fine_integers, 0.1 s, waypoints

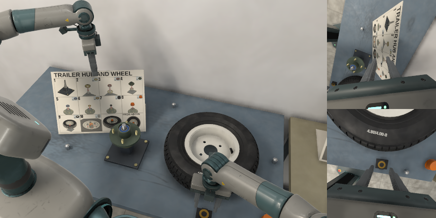R 425 -316 86, 0 0 -100, 25 -97 0, 58. L 637 316 323, -1 0 -100, 73 68 0, 37. Base. Camera -67 -404 1086, 61 33 -72, 49 -87 1
42547,-31579,8586,-31123,-3939,66,5820,63693,31584,32255,-12573,-28730,26,3668,0,0,0

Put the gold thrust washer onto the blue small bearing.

42508,-31907,5819,-31199,-3795,-58,5820,63756,31706,32214,-12679,-28669,77,3668,1,-8,-1
